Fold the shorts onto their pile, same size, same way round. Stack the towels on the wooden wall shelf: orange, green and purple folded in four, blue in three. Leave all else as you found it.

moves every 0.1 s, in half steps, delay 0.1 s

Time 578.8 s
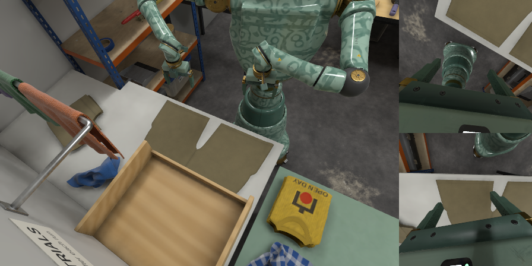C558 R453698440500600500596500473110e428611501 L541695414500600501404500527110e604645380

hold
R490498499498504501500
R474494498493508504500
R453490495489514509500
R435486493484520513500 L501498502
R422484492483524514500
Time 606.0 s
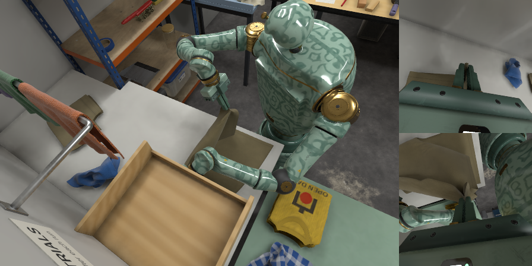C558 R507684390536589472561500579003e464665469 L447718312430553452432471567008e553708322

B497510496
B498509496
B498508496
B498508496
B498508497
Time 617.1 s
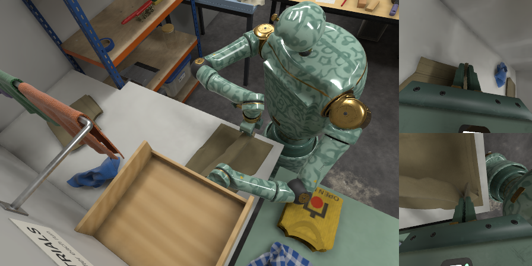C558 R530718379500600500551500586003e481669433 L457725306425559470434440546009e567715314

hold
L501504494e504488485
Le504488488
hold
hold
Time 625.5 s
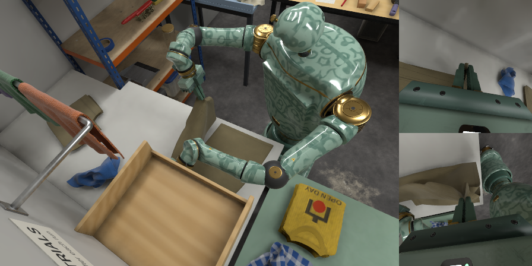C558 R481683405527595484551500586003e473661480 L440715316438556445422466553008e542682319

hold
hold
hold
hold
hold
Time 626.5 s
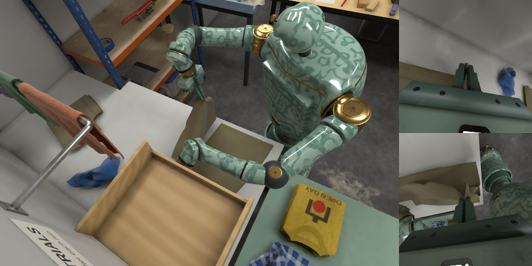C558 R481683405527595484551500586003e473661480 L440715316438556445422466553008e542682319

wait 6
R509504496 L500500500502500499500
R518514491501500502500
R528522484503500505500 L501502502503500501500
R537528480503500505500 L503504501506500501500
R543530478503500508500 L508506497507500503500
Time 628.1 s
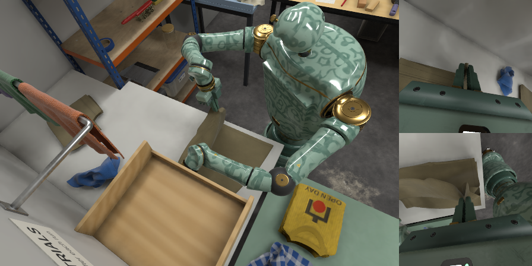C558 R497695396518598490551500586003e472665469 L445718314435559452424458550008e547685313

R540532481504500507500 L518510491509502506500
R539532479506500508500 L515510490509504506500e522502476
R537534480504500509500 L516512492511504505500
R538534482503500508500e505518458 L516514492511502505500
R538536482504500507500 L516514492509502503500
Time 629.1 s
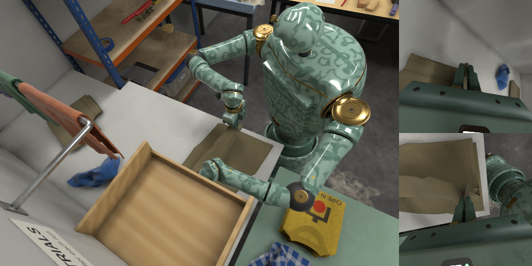C558 R516713386505600497551500586003e475670450 L453725309428560465431444545008e559689303

R534538482504500507500 L518518491511504505500
R535538481504500507500 L518518491509504506500
R535538481504500509500e521520452 L517520489508502504500
R533538481504500509500 L516520492509502503500
R533538481504500507500 L516520492508502504500
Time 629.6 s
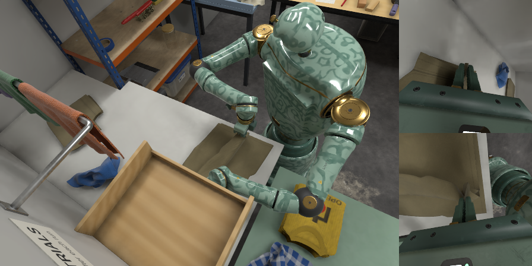C558 R525723381498600501551500586003e479674438 L457731307425560472434438542009e566692299

R533538481504498507500 L516520492508502504500
R533538481504498509500 L518522491508502504500
R533540481504500509500 L516522492508502504500
R531540482504500509500 L516524492509502503500e521502491
R527540482504500509500 L514520496509502503500
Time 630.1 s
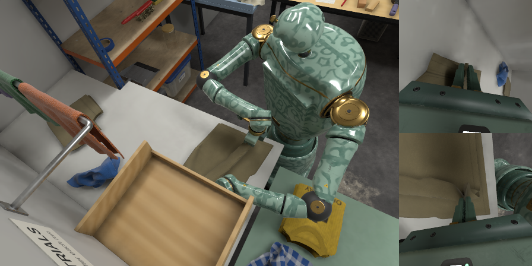C558 R534734375490599506551500586003e486678425 L461737304423559478437432538009e572695297

R520534487504500507500 L511516495507502503500
R515526490503500505500 L508512497504502502500
R508512494 L503506498
hold
hold
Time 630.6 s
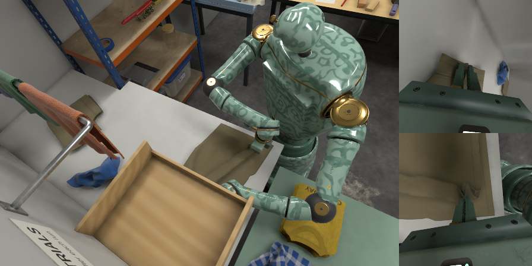C558 R538741372485599509551500586003e493681418 L463740303421559482439430536009e575695295

R506500498 L508498497
R512502497501500502510 L513498494500500500497
R517502496499500503504 L515498490501500502505
R515500497 L512496492501502502510
R512500499500502500509 L506494498500500500507
R508498502500500500520 L498494504500500500509
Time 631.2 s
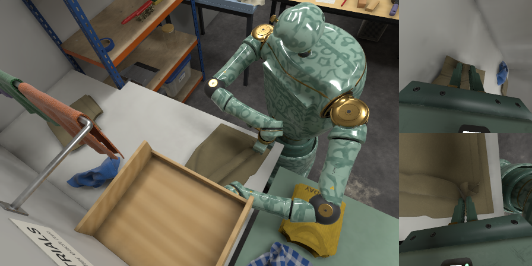C558 R540741371484598509551501586006e495681416 L465740302421559482439429536018e578695294

R505498504500500500500 L492492506
R505496504499500498510e499506503 L492490506500500500517
R509496499498500497500e499510503 L498486504
R515496497497500495505 L504486502498500501520
R523494492496500493500 L515486497
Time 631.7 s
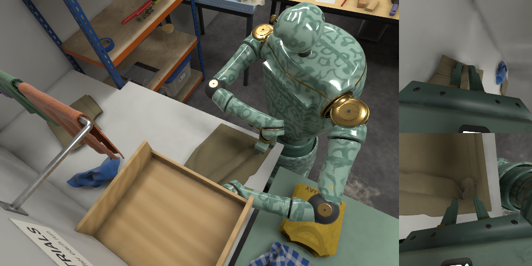C558 R542741372486599508551500586036e495682416 L464738303421559482439429536029e577694294

R528492488493500490503 L523488494
R527490487493500490500 L527486494
R522486490493500490500 L528484496
R518484491496500491500 L528482498
R513482494496500491500 L527480501500500500503
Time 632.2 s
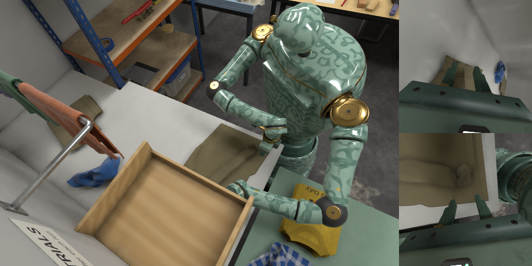C558 R548738369493600503551501586044e496684415 L470734301421558482439429536038e582693292

R511480495494500492500 L526478502
R509478496496500493500 L526478502
R508476494496500493500 L526478502
R509476496496500493500 L525478505
R506474498496500493500e494500506 L523476506e518480491
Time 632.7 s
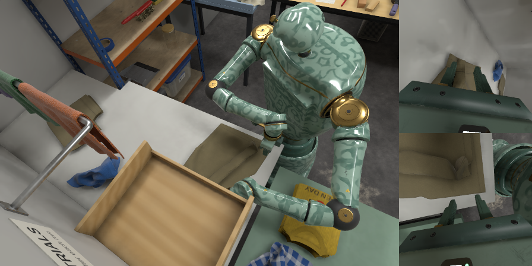C558 R551733367501600499551500586044e495683416 L476729302421558482440429536041e588690289

R506472498496500493500 L522474507
R505472497496500493500 L522476507
R503472498496500493500 L520476508
R503474501497500495500 L516480509
R503480501498500497500 L510484508
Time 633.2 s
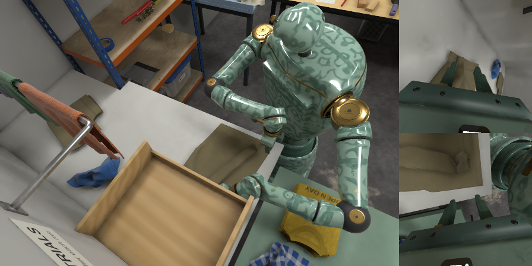C558 R552725367507600495551501586044e493681418 L483722303421558482440429536041e594686287

hold
L503496501
hold
hold
R484500501499502498507
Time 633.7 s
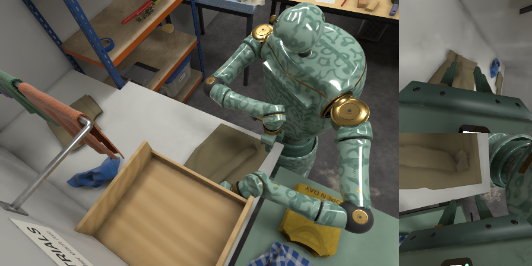C558 R552724366508599494551501586044e493680418 L484721304421558482439429536041e594685287

R463500498498504497520
R438504498496506493500
R424506498494508492514e467534556
R417510498494510492500e470538559
R417514498496510493514e476534557
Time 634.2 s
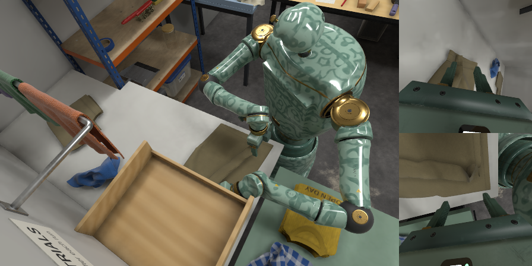C558 R538725366513599491555500583078e487684426 L483721304421558482439429536041e594685287

R417518498496510493500e481532554
R417518498494508492509e486532551
R417520498496506493500e490530546
R417520498496506498504
R417522498497504499500
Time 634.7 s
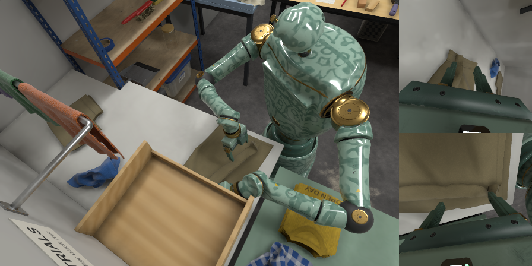C558 R516730365519597486561499579105e483693440 L483721304421558482439429536041e594685287

R419528501498502501505
R426540501
R442550500
R472550497
R496542498
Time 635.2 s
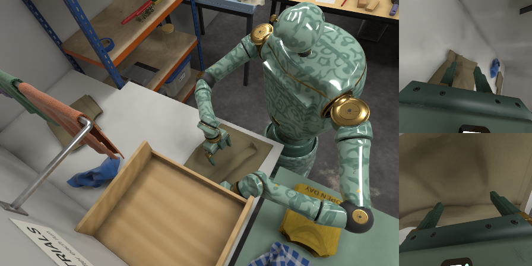C558 R498740365519597485563499578110e483698445 L483721304421558482439429536041e594685287

R506524498
hold
R502500499
hold
hold
R508500497
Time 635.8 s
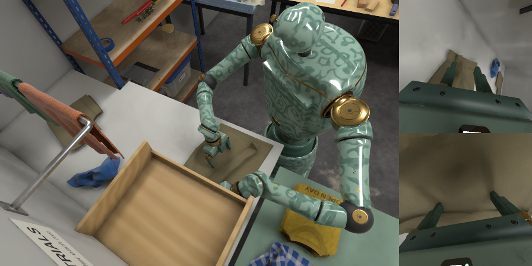C558 R498745365519597485563500578110e485702445 L483721304421558482439429536041e594685287

R516500492
R526500485
R533500481
R535500481
R535500481e514508478
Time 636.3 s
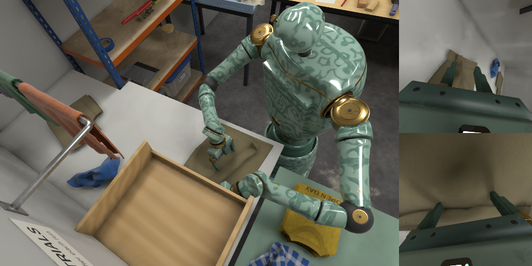C558 R504745361519597485563500578110e486702442 L483721304421558482439429536041e594685287

R535498481499498498500
R537500480
R537500480
R537500480
R534498479
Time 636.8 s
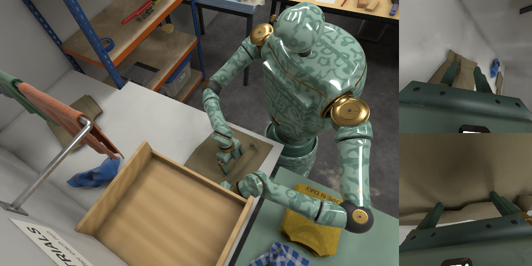C558 R513745356519597485562500578110e489703436 L483721304421558482439429536041e594685287

R534500479
R535500481
R537500480
R537498480
R534498479
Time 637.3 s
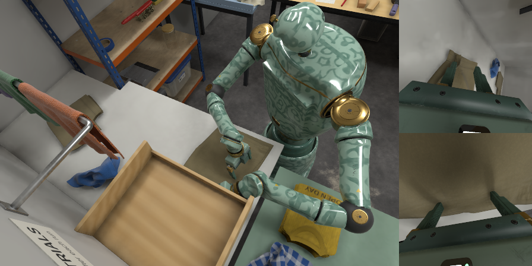C558 R522745351519597485562500578110e493703430 L483721304421558482439429536041e594685287

R535498481
R535498481
R535496481
R536496478
R534498479
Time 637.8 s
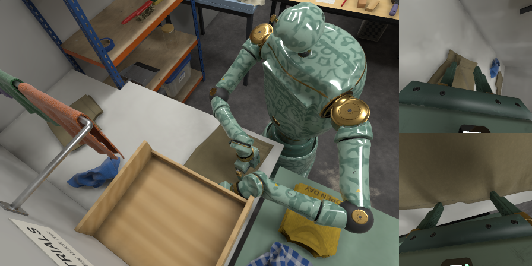C558 R531744345519597485562500578110e498702423 L483721304421558482439429536041e594685287

R535498481
R535496481
R534492479
R531486482
R527480487
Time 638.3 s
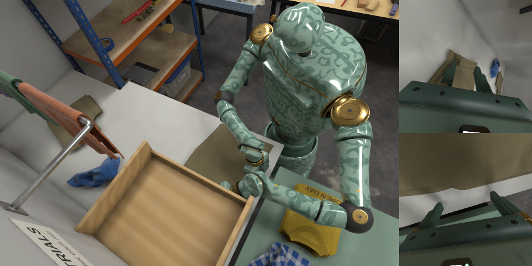C558 R540743340520597485562499578110e503701417 L484721304421558482439429536041e594685287

R521470496
R514464503e499486491
R511460505e496484493
R508460504e494480494
R506466506e494480494
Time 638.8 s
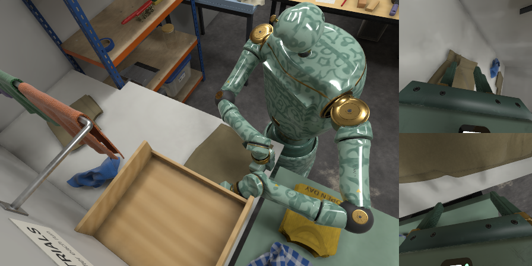C558 R544735339520597485562500578110e505697414 L483721304421558482439429536041e594685287

R504476507
R502488503
hold
hold
R490492514501506502500 L503496501499502498500
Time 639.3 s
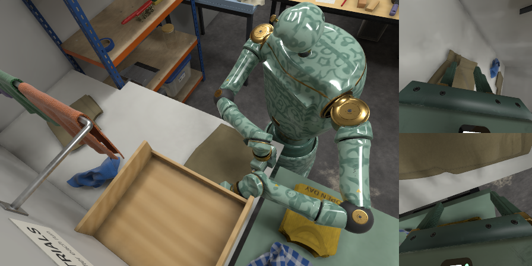C558 R545731340520597485562500578110e503694413 L484721304421558482439429536041e594685287

R477484530499512503500 L508490502499504498505
R459478547501518504500 L517484501498506497500
R448472559501524504500 L524480501496508498505
R440470562501530504500 L535478498495510496500
R440474557501532504500e447476557 L543476500494514494504
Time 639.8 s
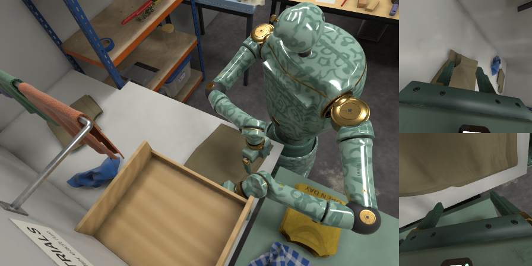C558 R536726350514597482573502568110e494691420 L487718304421560484440431541051e597683286

R442478551501532504500e458480552 L555474499491520494500
R447480543499534503500 L564476498487524492504
R451482538498534504500 L575476498488526489500
R453486534498534504500 L583478498488528489504
R455488530498532504500 L588478494488528489500
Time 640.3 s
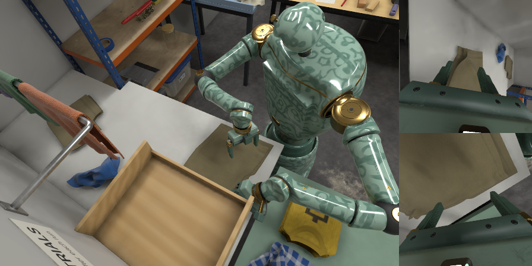C558 R521721362504597477590506543110e483685434 L504712303424564494445440558063e612675284

R457488529498532504500 L591480492487528492504
R461490528498532504500 L590484490489528491500
R463492527498534504500 L590488490488528489506
R465494523497534502500e487490528 L588490487487528487500
R468496524497532502500 L587492485485530488505
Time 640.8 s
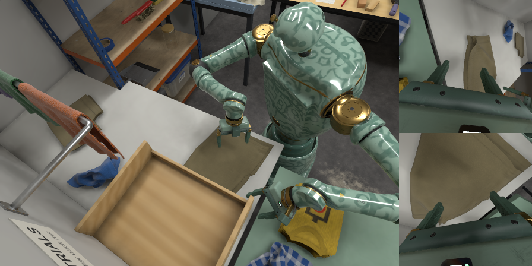C558 R511718369494597475599510514110e477679444 L527708301429570504457452576073e636666290

R470496523494532502500 L585492487486530490500
R471494522494534502500 L587492485488530489505e564484541
R474496522494534502500 L588494484488530489500e558488543
R475496519494534502500 L587494483488530489506e552492542
R475496519494534502500 L588496480487530487500e546494539
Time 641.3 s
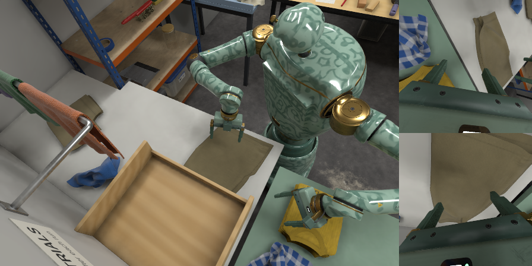C558 R503718375485595473598511483110e475677452 L549706297438577513476465591089e654661300

R476496518494532502500 L586496478485530488505
R476498518494532502500 L587498475485530488500
R476498518494534502500 L588500473487528487505
R473498518495534503500 L586500471487528487500
R475498517495532503500 L587500468487530487503
